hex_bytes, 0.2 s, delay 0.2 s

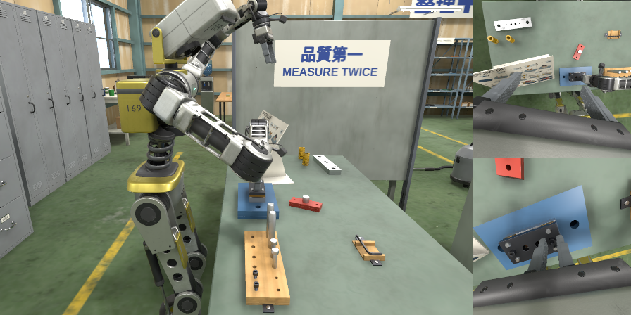R 76 418 997, 1 100 0, -13 0 -99, 18. L 136 -10 1255, 28 96 -8, -28 0 -96, 110. Base. Camera 509, 0 30 95, 100 0 0

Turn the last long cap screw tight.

8007FF8007EC7F22C4D53800800800800800800000800800800
